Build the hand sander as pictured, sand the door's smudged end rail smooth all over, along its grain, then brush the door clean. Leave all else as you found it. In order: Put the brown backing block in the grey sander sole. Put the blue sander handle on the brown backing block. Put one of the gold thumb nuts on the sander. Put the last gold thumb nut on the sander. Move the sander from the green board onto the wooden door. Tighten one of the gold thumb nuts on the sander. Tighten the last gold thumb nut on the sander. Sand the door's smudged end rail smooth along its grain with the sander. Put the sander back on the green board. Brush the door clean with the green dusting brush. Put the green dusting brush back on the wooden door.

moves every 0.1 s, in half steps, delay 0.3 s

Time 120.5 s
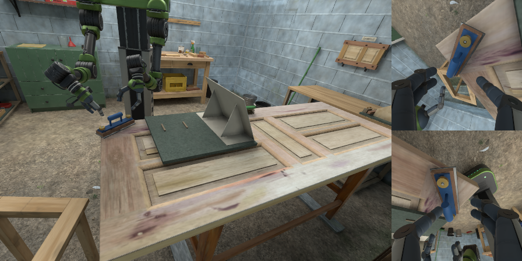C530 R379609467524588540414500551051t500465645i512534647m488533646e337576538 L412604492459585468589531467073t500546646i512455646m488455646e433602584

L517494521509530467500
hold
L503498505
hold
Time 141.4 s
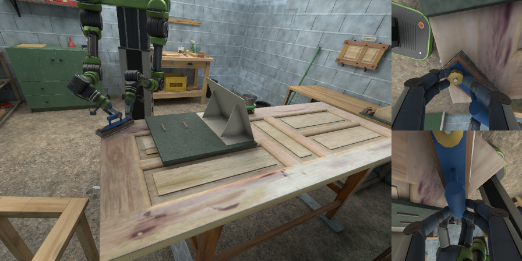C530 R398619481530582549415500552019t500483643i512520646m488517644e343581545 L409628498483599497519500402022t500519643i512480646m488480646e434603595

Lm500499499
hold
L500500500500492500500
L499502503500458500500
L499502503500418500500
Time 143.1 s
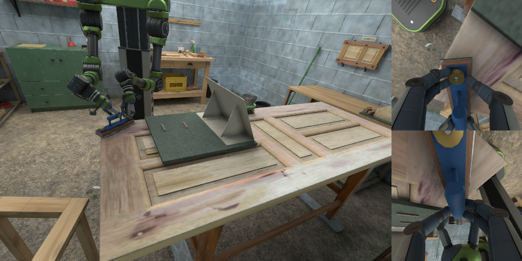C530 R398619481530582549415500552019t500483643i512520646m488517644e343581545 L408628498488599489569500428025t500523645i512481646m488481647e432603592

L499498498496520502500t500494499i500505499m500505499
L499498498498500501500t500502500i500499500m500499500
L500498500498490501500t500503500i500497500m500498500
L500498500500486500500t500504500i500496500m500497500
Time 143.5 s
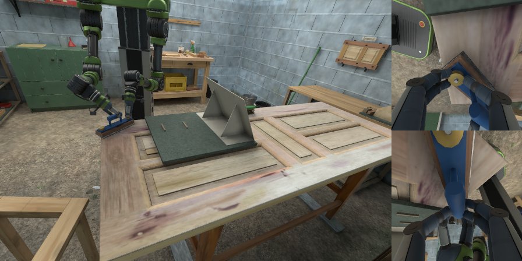C530 R398619481530582549415500552019t500483643i512520646m488517644e343581545 L408628498483599497519501402019t500519643i512483645m488483646e434603595

hold
Lt500501500
Lt500499500
Lt500500501i500497500m500497500
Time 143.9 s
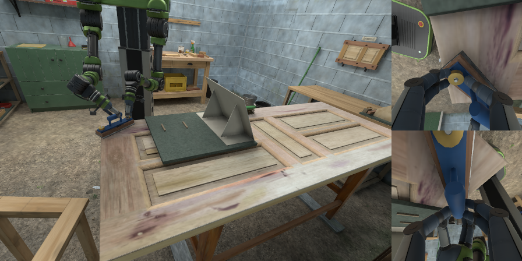C530 R398619481530582549415500552019t500483643i512520646m488517644e343581545 L409628498483598496521500402025t500522644i512480646m488480646e435603595

Lt500501501
L500500500500494500500t500502501m500497500
L500502500500464500500t500502501i500498501
L501502502500434500500t500497501i500503501m500504501
L500500500500436500500t500496500m500504500
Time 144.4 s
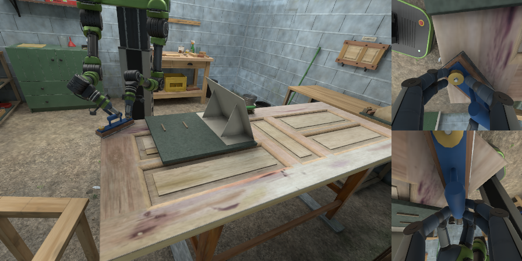C530 R398619481530582549415500552019t500483643i512520646m488517644e343581545 L409628498483598496523500403030t500524645i512477646m488476646e434603595

L500500500499458498500t500495500i500505500m500505500
L500500500499486498500t500495500i500505500m500506500
L500500500500506500500t500496500i500505500m500505500
L499500498500536500500t500493497i500506498m500505498
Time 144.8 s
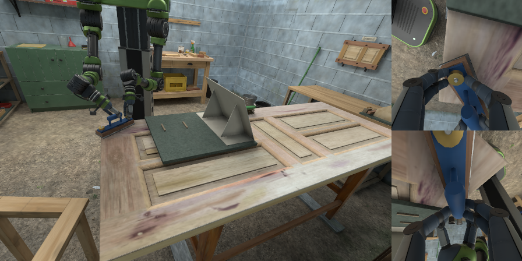C530 R398619481530582549415500552019t500483643i512520646m488517644e343581545 L409628498485598491552500415027t500522646i512478647m488479647e434603595

L499502498500560500500t500484493i500513495m500511495
L499500498500558500500t500480490i500516493m500515493
L499500498500538500500t500486494i500511496m500510496
L500498500500514500500t500496499i500503499m500503499
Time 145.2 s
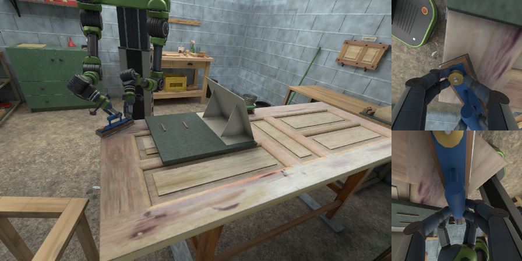C530 R398619481530582549415500552019t500483643i512520646m488517644e343581545 L409628498485599492545500411021t500519645i512481647m488482647e434603595

L500498500498498501500t500502501i500498501m500498501
L500498500498490501500t500503501i500497501m500497501
L500500500500488500500t500504500i500496500m500496500
L500500500500490500500t500505500i500495500m500496500
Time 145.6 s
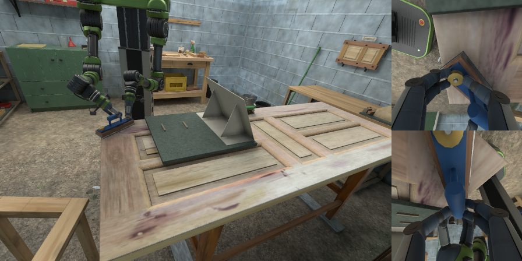C530 R398619481530582549415500552019t500483643i512520646m488517644e343581545 L409628498484599496525500403020t500519645i512481646m488482646e434603595

Lt500505500m500495500
hold
Li500499500m500498500
hold
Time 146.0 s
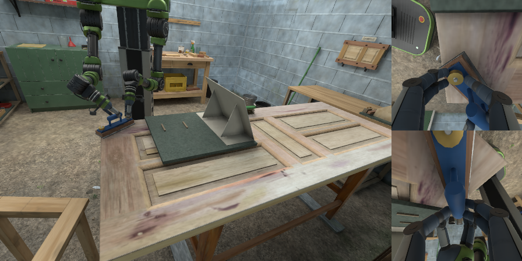C530 R398619481530582549415500552019t500483643i512520646m488517644e343581545 L409628498484598494531500405029t500523645i512476647m488478647e434603595

hold
hold
hold
L501502502
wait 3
L498500501500464500500
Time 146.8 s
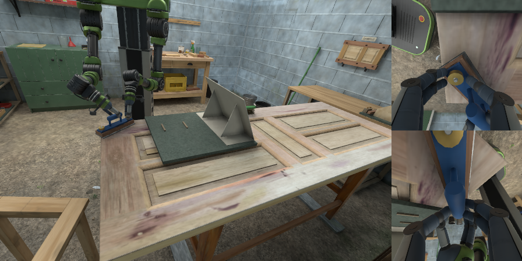C530 R398619481530582549415500552019t500483643i512520646m488517644e343581545 L409628498484598494532500405034t500526645i512475647m488475647e434603595

L499500503500428500500
L497498504500400500500
L498498501500398500500t500496500m500504500
L497498499500422500500m500505500
L500500500499454498500t500496500m500505500
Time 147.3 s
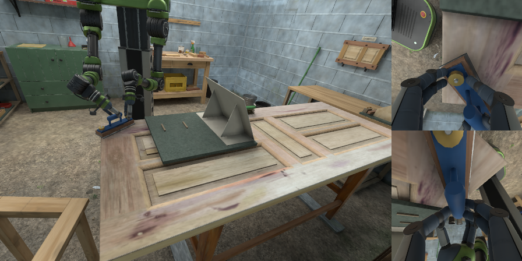C530 R398619481530582549415500552019t500483643i512520646m488517644e343581545 L409628498485599492548500412034t500526645i512474647m488475647e434603595

L500500500500484500500t500496500m500505500
L500500500500508500500t500496500m500505500
L502500499502550499500t500496500m500501500
L501500497502592499500t500496499i500505499m500504499
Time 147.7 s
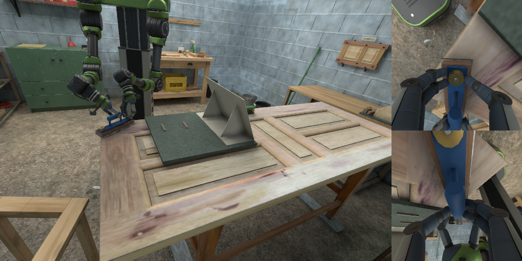C530 R398619481530582549415500552019t500483643i512520646m488517644e343581545 L409628498490598485584500445029t500523645i512474647m488479647e431603591

L501500497500618500500t500489495i500511497m500510496
L501500497498622501500t500482492i500515495m500515494
L501500497498592501500t500480491i500514495m500517493
L499498498498554501500t500485494i500508498m500513496
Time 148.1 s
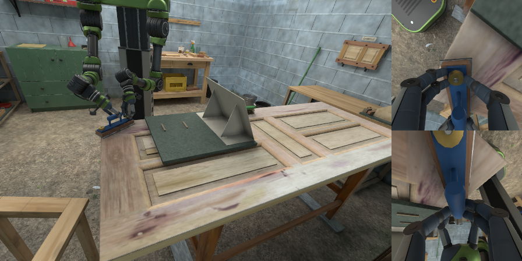C530 R398619481530582549415500552019t500483643i512520646m488517644e343581545 L409628498488599489569500428025t500520646i512475647m488481647e433603593

L500498500498520501500t500495499i500502500m500504499
L501498502498500501500t500502501i500498501m500499501
L501498502498490501500t500503500i500496500m500498500
L501500502500488500500t500504500i500495500m500497500
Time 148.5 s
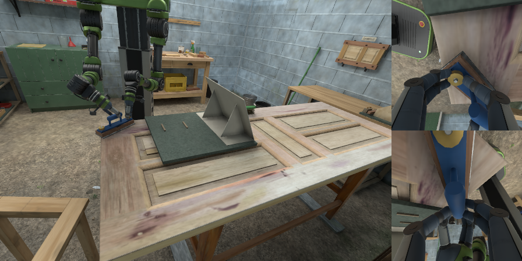C530 R398619481530582549415500552019t500483643i512520646m488517644e343581545 L409628498483599497519501402019t500518644i512482644m488482646e434603595

L500500500500490500500t500503500m500497499
Li500498500m500497499
Li500501500m500498500
Lt500502500i500500501m500497500
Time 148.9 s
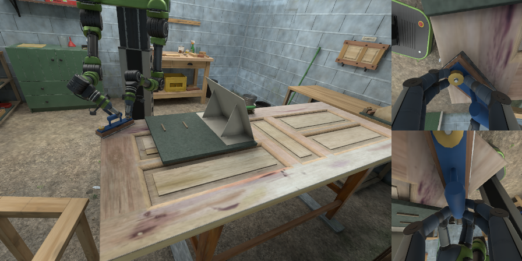C530 R398619481530582549415500552019t500483643i512520646m488517644e343581545 L409628498483598496521500402025t500522645i512479645m488480647e435603596

Li500499501
L498500501500494500500t500502500i500498501
L499500503500460500500
L499500503500420500500
L499500503500392500500
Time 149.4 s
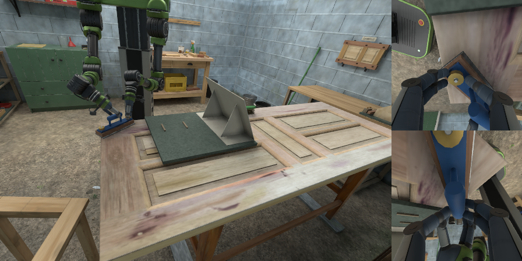C530 R398619481530582549415500552019t500483643i512520646m488517644e343581545 L409628498483598496523500403031t500525645i512477646m488476646e435603595

L498500501500386500500t500497500i500503500m500504500
L497498499499412498500t500496500i500504500m500505500
L499498498499448498500
L499500498500482500500t500496500i500504500m500505500
